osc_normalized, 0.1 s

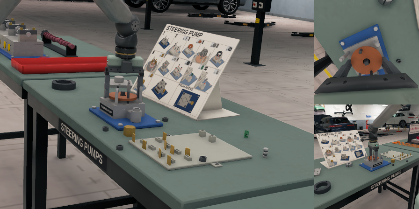R 560 32 70, 0 1 -100, 95 -32 0, 92. Base. Camera -196 -1389 460, 51 82 -25, 86 -51 7

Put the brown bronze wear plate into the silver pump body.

[-0.004, 0.002, -0.015, 0.000, 0.000, 0.000, -0.48, 0.000, 0.000, 0.000]
